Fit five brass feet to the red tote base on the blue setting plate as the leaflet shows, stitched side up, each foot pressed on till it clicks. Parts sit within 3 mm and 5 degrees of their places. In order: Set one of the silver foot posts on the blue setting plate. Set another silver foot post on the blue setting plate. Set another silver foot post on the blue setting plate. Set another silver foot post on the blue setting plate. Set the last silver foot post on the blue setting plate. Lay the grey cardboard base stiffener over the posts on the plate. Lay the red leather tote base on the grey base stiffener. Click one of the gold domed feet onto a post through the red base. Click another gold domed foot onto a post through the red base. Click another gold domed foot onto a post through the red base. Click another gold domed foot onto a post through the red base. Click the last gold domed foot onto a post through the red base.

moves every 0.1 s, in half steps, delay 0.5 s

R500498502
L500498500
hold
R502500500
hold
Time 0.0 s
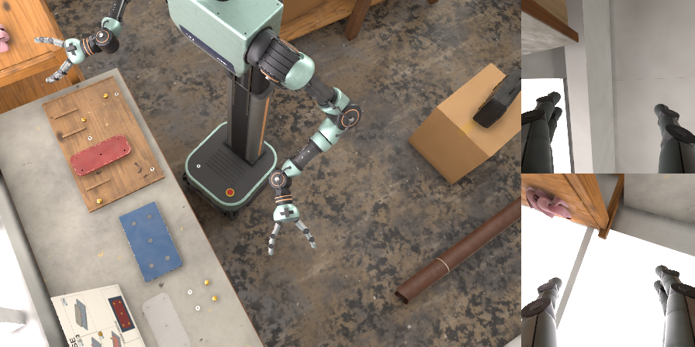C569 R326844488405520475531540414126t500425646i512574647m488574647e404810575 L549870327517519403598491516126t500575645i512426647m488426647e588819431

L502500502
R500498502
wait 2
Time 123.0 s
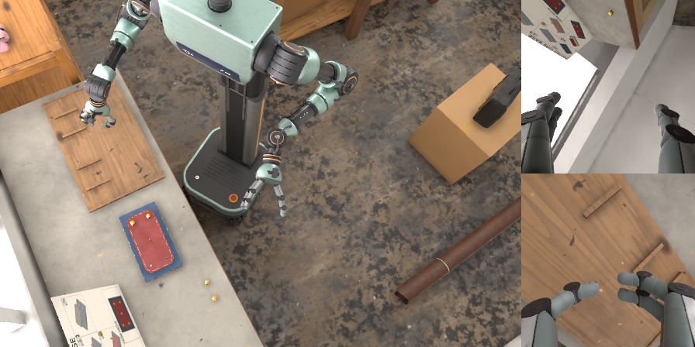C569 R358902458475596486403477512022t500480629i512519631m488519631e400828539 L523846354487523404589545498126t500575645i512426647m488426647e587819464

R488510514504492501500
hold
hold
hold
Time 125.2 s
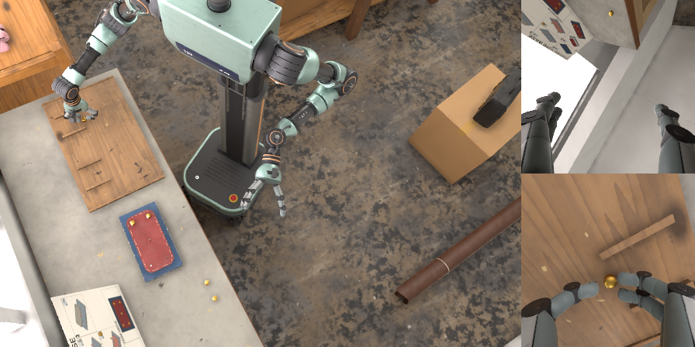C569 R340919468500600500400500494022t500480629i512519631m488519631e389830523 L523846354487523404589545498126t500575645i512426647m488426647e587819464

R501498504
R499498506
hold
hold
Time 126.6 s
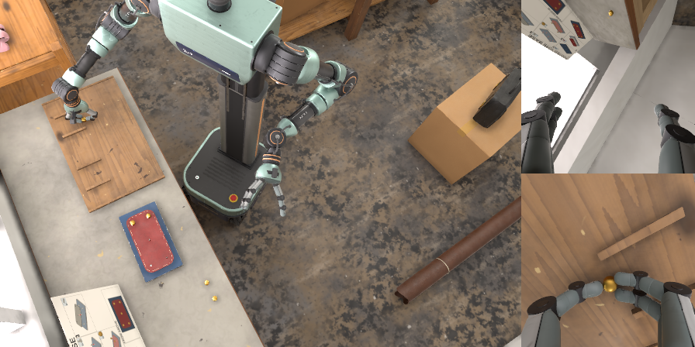C569 R340921469500600500400500494011t500486630i512514631m488514631e390830523 L523846354487523404589545498126t500575645i512426647m488426647e587820464

hold
Rt500508497i500493497m500493497
hold
hold
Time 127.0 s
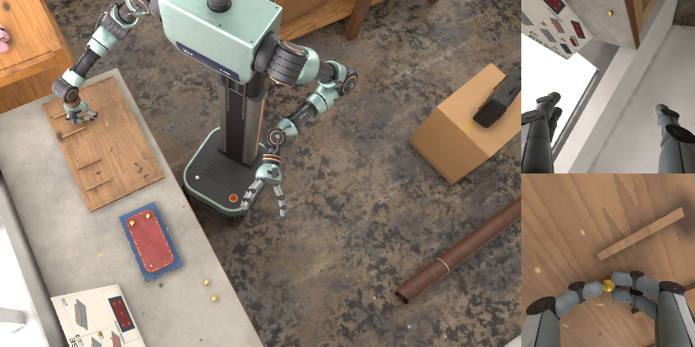C569 R340921469500600500400500494010t500485629i512512631m488512631e390830523 L523846354487523404589545498126t500575645i512426647m488426647e587820464

Rt500508496i500493496m500493496
hold
R502492500
R502480500
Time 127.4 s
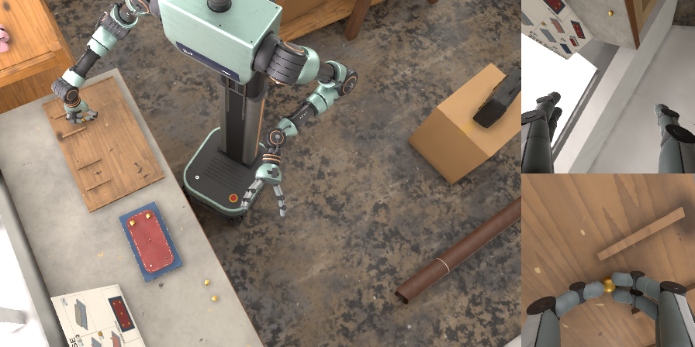C569 R340921469500600500400500494008t500486629i512512631m488512631e390830523 L523846354487523404589545498126t500575645i512426647m488426647e587820464

R500468502499500504500
R502462502497498510500
R506460503495496519500
R510454503492494527500
R521450505492492529500
R535446507492490527500
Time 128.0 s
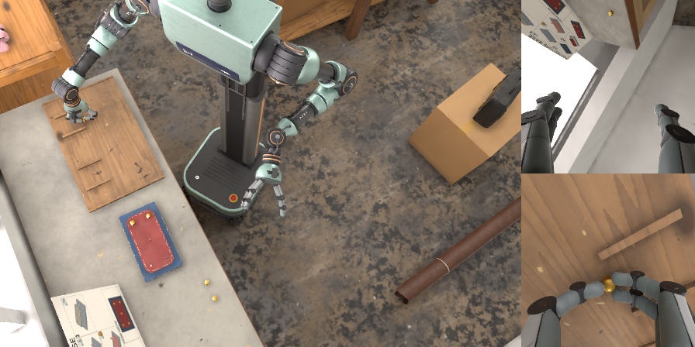C569 R340918469499600500400499494008t500486629i512512631m488512631e389829525 L523846354487523404589545498126t500575645i512426647m488426647e587820464

R542456510495490521500
R544472510497492510500
R531488506501494504500
R516496502
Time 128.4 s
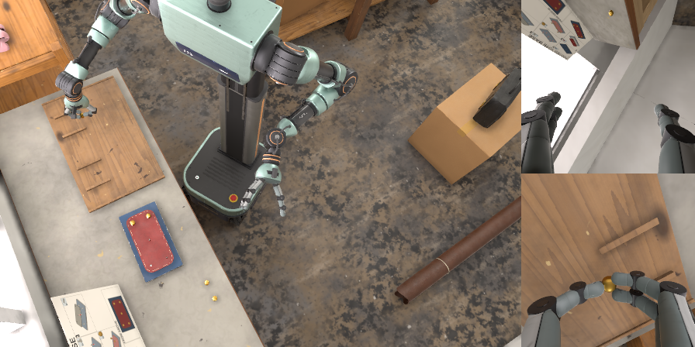C569 R342908470482598495402481491008t500486629i512512631m488512631e389823537 L523846354487523404589545498126t500575645i512426647m488426647e587820464

hold
hold
hold
B501501502
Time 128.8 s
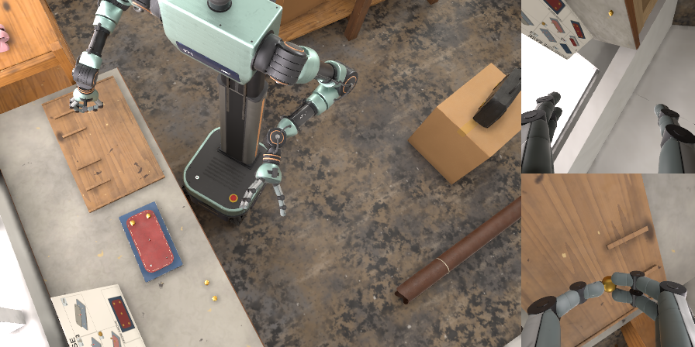C569 R349902471473596491405472485008t500486629i512512631m488512631e390816546 L523846354487523404589545498126t500575645i512426647m488426647e587820465

B504502510
B508504521
B512507533
B516510544
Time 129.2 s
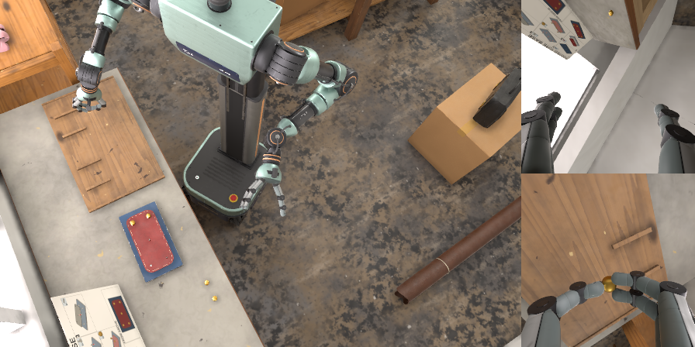C569 R350902471473596491405472485008t500486629i512512631m488512631e391816546 L523846354487523404589545498126t500575645i512426647m488426647e587820464

B521512554
B523513562
B526516571
B527517575
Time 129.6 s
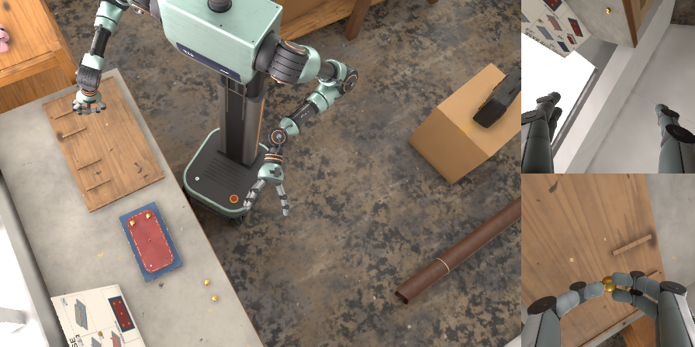C569 R350902464473596490406472481008t500486629i512512631m488512631e388816537 L528846354490523403589545502126t500575645i512426647m488426647e588820466

Rt500507497i500492495m500492495 B529518579
B530519583
B531519584
B530519582
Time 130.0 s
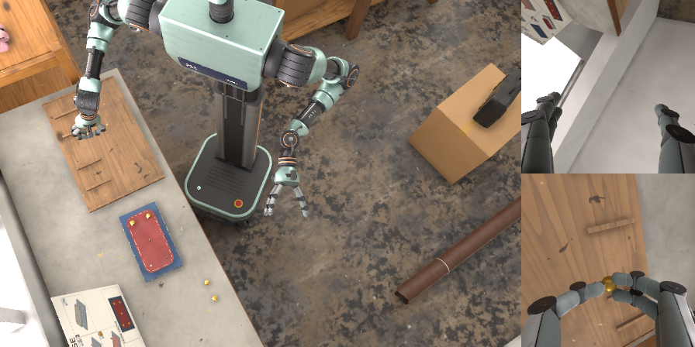C569 R357902426475596485411472464008t500486629i512512631m488512631e380816508 L552846351509523403587545518126t500575645i512426647m488426647e590819473

B529518580
B528517576
B526516570
B523514563
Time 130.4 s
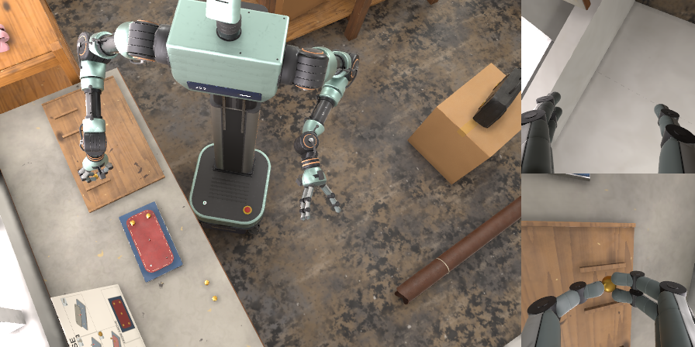C569 R372902388479596481420472447008t500486629i512512631m488512631e379817467 L579846353528523407582545536126t500575645i512426647m488426647e591819482

B520512554
B517510546
B513508536
B508505523
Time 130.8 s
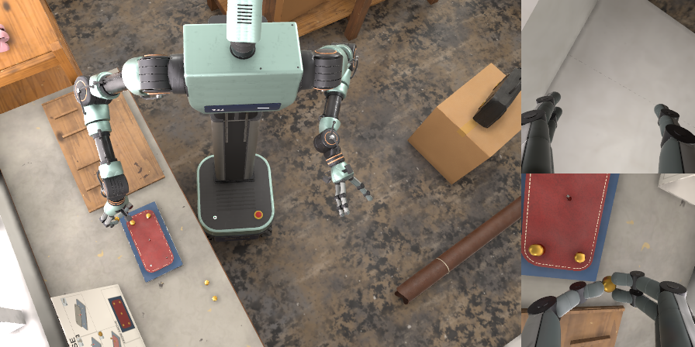C569 R401902345484596476436472428008t500486629i512512631m488512631e386817429 L610846363550523417570545555126t500575645i512426647m488426647e590819490

B504502512
hold
R496498503
hold
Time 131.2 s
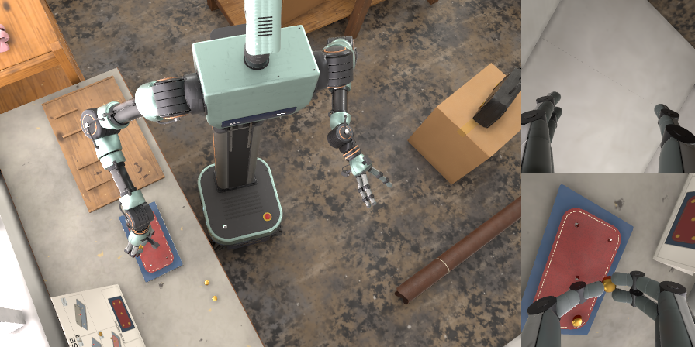C569 R420902328487596475445472421008t500486629i512512631m488512631e395817407 L625846372560523424563545563126t500575645i512426647m488426647e589819495

hold
hold
R501502496506498499500
R499508492512496496500
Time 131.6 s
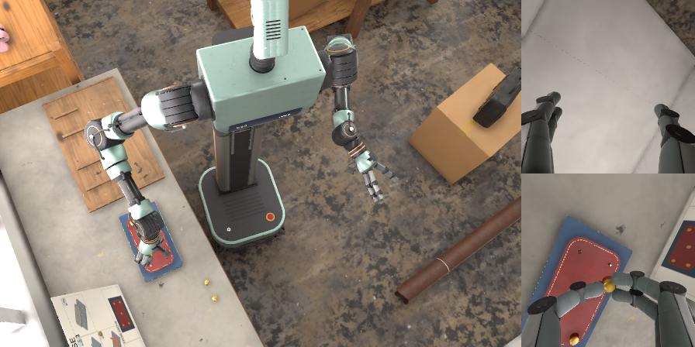C569 R424902324488596474448472419008t500486629i512512631m488512631e396816404 L628846374563523426561545565126t500575645i512426647m488426647e588819496

R496514486519494493500
R495518480525490490500
R495518478527490488500
R495518480525490489500
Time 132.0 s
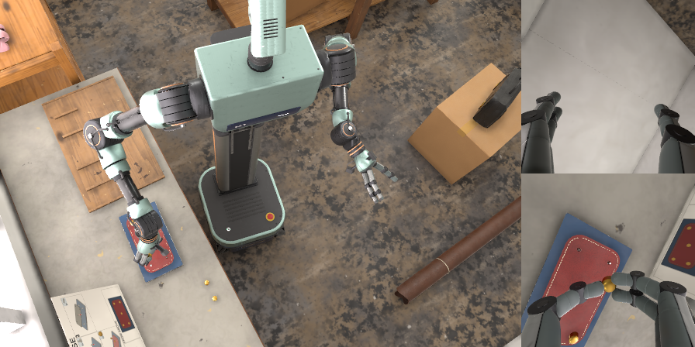C569 R424902324489596475448473419008t500486629i512512631m488512631e396817404 L628846374563523426561545565126t500575645i512426647m488426647e588820496

R498514484519494493500
R498512488512496496500
R501506494506498497500
hold
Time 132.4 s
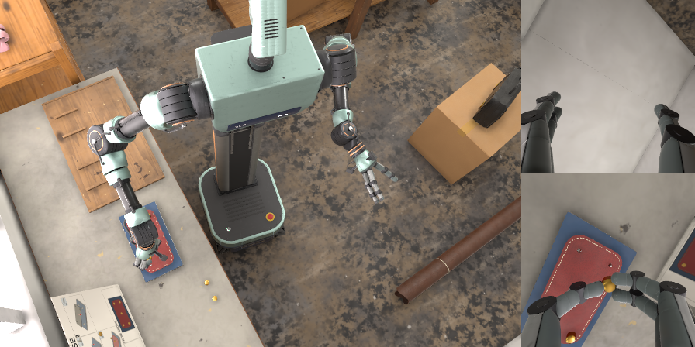C569 R423905321494599488452487414008t500486629i512512631m488512631e401821396 L627846374563523426561545565126t500575645i512426647m488426647e588820496

hold
hold
R502514502498500502500
R504530501496500503500
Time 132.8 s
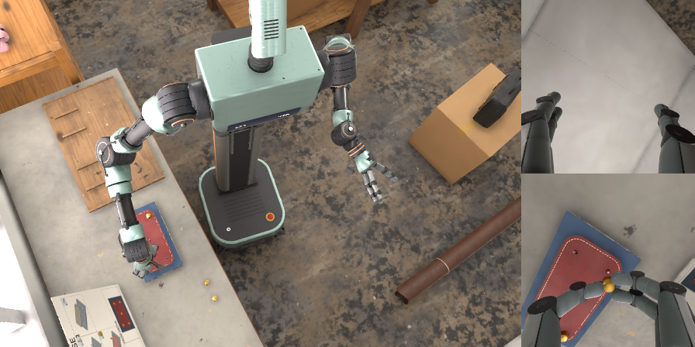C569 R423909318500600500455500411008t500486629i512512631m488512631e406825391 L628846374563523426561545565126t500575645i512426647m488426647e588819496

R505534503
R503524504496500503500
R500520502
R500516502
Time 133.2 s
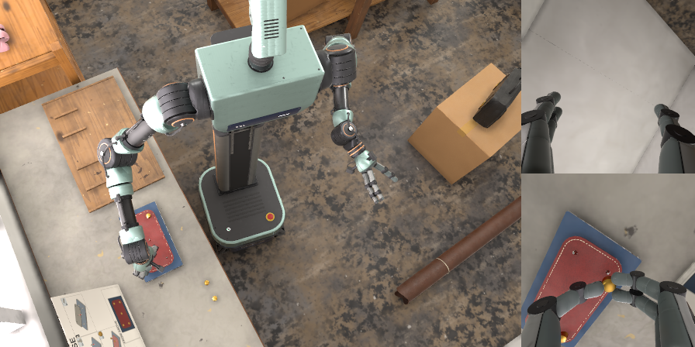C569 R423910318500600500455500411008t500486629i512512631m488512631e406826391 L627846374563523426561545565126t500575645i512426647m488426647e588819496

hold
hold
hold
R500506500
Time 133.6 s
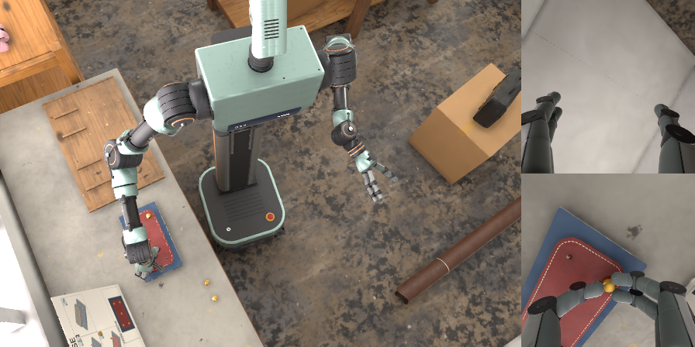C569 R423915318498600498455497411008t500486629i512512631m488512631e410829392 L628846374563523426561545565126t500575645i512426647m488426647e588820496

R500512502
R500516502
R500520502
R500522502
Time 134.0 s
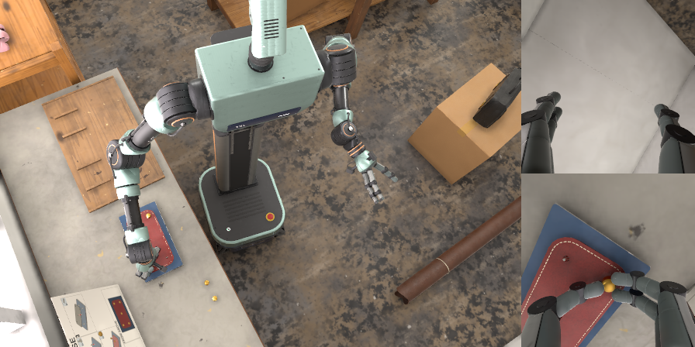C569 R423917318498600498455497411008t500486629i512512631m488512631e411830392 L627846374563523426561545565126t500575645i512426647m488426647e588820496

R500522502502500498500t500509496i500493498m500493498
R500522502
R500520502
R500510502
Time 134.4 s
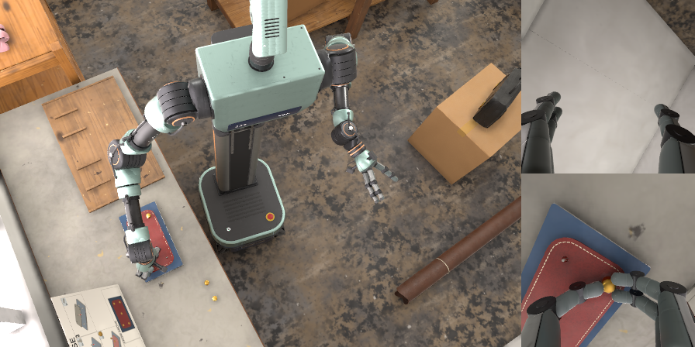C569 R423918318498600497455496411009t500486629i512512629m488511629e412830392 L628846375563523426561545565126t500575645i512426647m488426647e588819496

R500500502
R500494502
R500490500
R502490500
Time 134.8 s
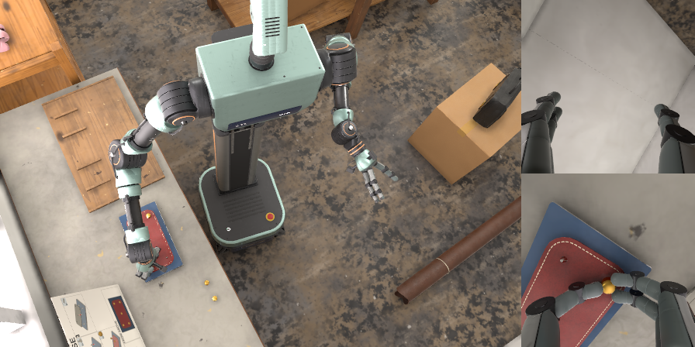C569 R423918318498600497455497411009t500485628i512512629m488512629e412830392 L628846375563523426561545565126t500575645i512426647m488426647e588820496

Ri500492495m500492495
R502494502
hold
hold
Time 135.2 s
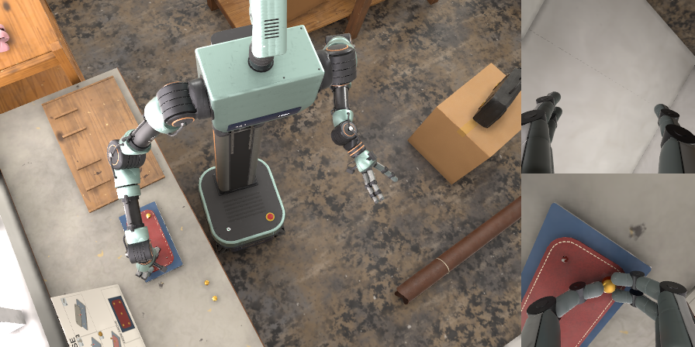C569 R423918318499600498455498411008t500486629i512512631m488512631e411830392 L627846374563523426561545565126t500575645i512426647m488426647e588820496

R500502500t500506496i500494496m500494496
R500504500t500502499i500498499m500498499
Rt500499500i500501500m500501500
Rt500498500i500503500m500503500
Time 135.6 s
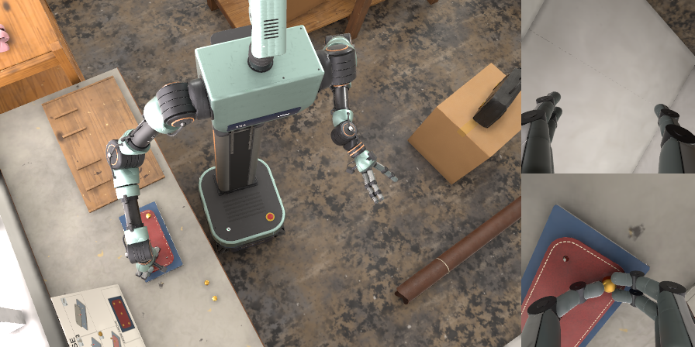C569 R423917318499600498455497411008t500486629i512512631m488512631e410829392 L628846374563523426561545565126t500575645i512426647m488426647e588819496

Rt500496500i500504500m500504500
Rt500496500i500505500m500505500
Rt500494500i500506500m500506500
Rt500497501i500504500m500504500
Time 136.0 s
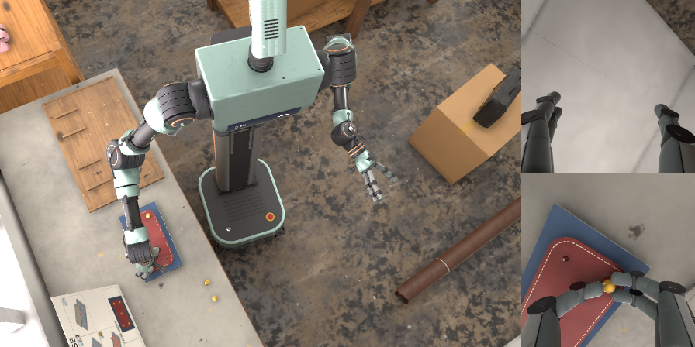C569 R423917318499600498455498411009t500486629i512512631m488512631e411829392 L627846374563523426561545565126t500575645i512426647m488426647e588819496

hold
hold
R501498504
hold
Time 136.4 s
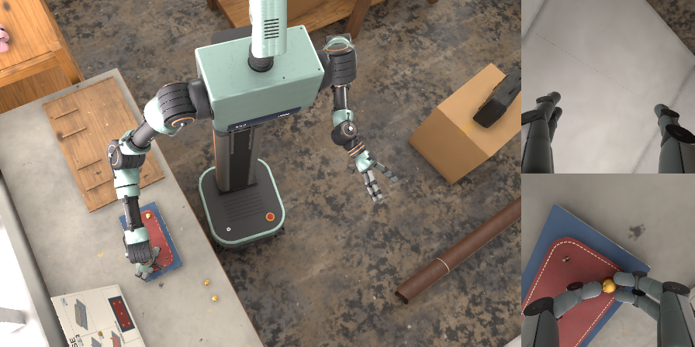C569 R423917318499600498455498411019t500481629i512517631m488517631e411830392 L627846374563523426561545565126t500575645i512426647m488426647e588820496

R498498502
hold
hold
hold
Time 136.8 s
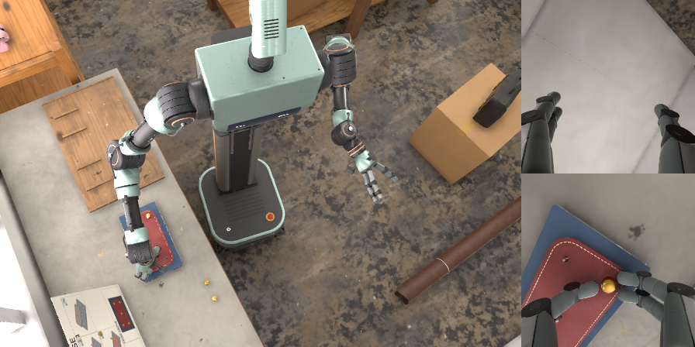C569 R423917318499600498455498411023t500479630i512519631m488519631e411830392 L628846374563523426561545565126t500575645i512426647m488426647e588820496

R500484502
R504466501
R514446496492500503500
R529436490486500504500
R558442480478500505500
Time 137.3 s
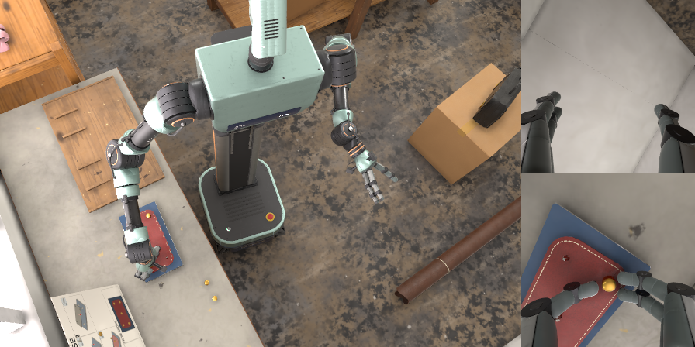C569 R423917318499600498455498411023t500479630i512519631m488519631e411829392 L627846374563523426561545565126t500575645i512426647m488426647e588820496

R585458470474500504500
R602478464472500502500
R606490461473500498500
R605496459479498495500
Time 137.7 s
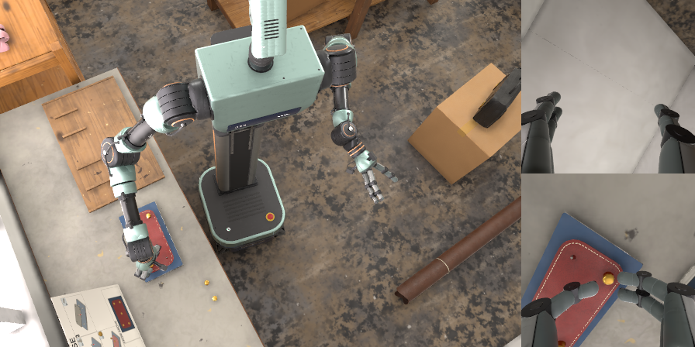C569 R426908317497600493455492411023t500479630i512519631m488519631e406826394 L627846374563523426561545565126t500575645i512426647m488426647e588820496

R605498457487498492500
R603504457495498491500
R601508460497498490500
R599518460499498492500
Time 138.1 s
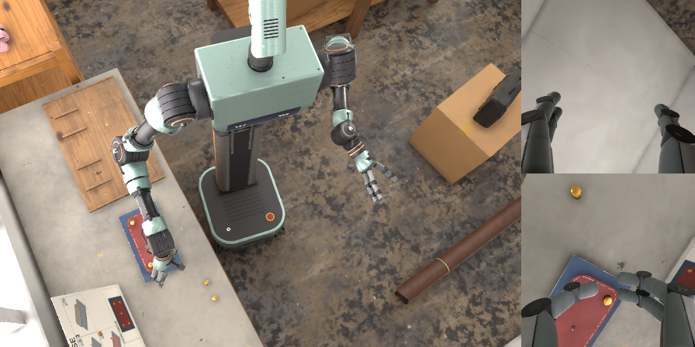C569 R447902309497596473455474414023t500479630i512519631m488519631e418835398 L628846374563523426561545565126t500575645i512426647m488426647e588820496

R586526466499500492500
R565528475
R540526484497500496500
R517516494
